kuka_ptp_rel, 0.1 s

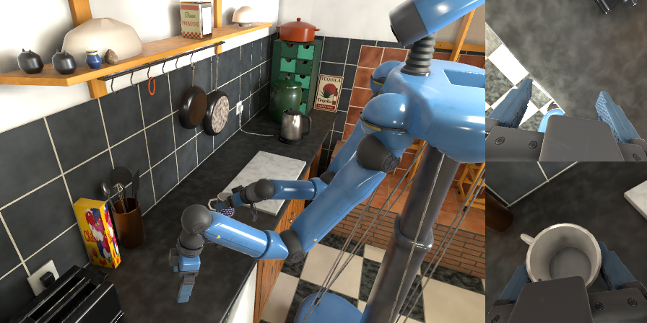R joints -49 26 81 -42 -78 69, 583 139 162, 76 -12 -64, -29 -94 -17, 81. L joints 40 32 95 0 -113 0, 505 572 218, 19 16 -97, 64 -77 0, 94. Torso joints 795. Camera 136 1030 943, 34 -80 -50, -92 -40 3

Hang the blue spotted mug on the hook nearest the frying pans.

R: PTP_REL {A1 2.49, A2 -0.69, A3 3.82, A4 2.95, A5 1.52, A6 -2.64}
R: GRIP(66.0)
